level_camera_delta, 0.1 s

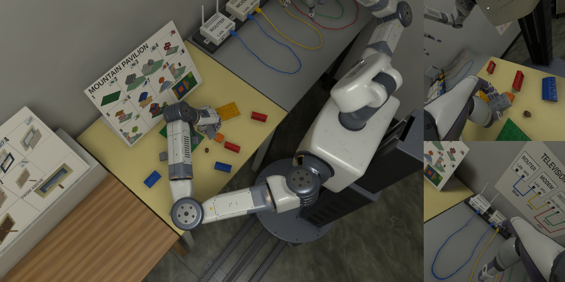R 337 996 959, 0 100 0, -83 0 56, 96, tips 15 -12 123, 21 106 124, 4 106 125, -13 107 122, -28 104 102. L -4 1161 531, 2 100 0, -90 1 -44, 26, tips 15 -26 124, 24 -66 125, 6 -67 125, -10 -42 56, -22 -41 51. Base. Camera 1252, 0 92 39, 100 0 0

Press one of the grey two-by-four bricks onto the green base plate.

R500500500 L460517504501471501485t503476493i498513496m500510496r500500501l500500500
